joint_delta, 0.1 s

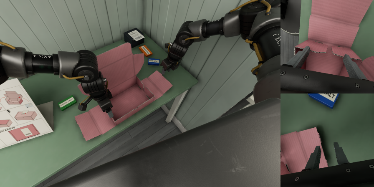R joints 89 43 -123 87 -46 -5 -59, 578 -367 65, 20 5 -98, 23 -97 -1, 35. L joints 89 2 -115 98 -64 -3 109, 446 32 89, -1 -1 -100, 97 25 -1, 89. Torso joints 787. Base. Head -20 58. Camera 113 -25 688, 50 -18 -85, -35 -94 0

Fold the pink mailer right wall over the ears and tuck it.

R452487511450529498452467 L493495493499501487503501 T496 B500500500 E501500
